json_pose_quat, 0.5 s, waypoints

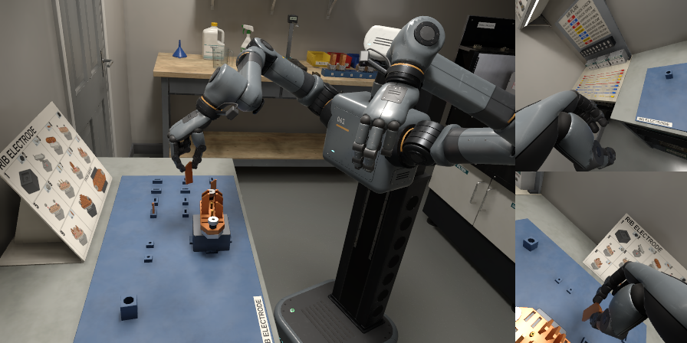R 668 -25 220, -7 1 -100, 96 -28 -7, 5, tips 16 31 123, 25 59 125, 6 45 63, -14 43 57. L 474 355 375, -1 1 -100, -88 -47 1, 35, tips 17 -21 124, 26 -72 125, 6 -72 124, -13 -40 67. Base. Camera 991 779 650, -49 -74 -45, -85 51 9
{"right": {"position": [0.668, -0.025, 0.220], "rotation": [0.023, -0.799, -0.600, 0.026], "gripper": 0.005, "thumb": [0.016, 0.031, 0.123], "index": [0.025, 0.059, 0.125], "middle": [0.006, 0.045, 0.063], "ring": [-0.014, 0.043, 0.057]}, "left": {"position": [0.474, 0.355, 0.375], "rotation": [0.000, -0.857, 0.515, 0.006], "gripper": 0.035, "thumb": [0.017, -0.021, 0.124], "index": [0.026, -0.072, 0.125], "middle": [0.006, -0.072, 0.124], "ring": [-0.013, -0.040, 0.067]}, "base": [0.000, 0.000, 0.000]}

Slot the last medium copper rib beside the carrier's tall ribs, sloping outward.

{"right": {"position": [0.655, 0.040, 0.209], "rotation": [0.027, -0.907, -0.419, 0.023], "gripper": 0.000, "thumb": [0.018, 0.040, 0.121], "index": [0.024, 0.051, 0.122], "ring": [-0.013, 0.042, 0.056]}, "left": {"rotation": [0.000, -0.857, 0.515, 0.005], "thumb": [0.017, -0.021, 0.123]}}
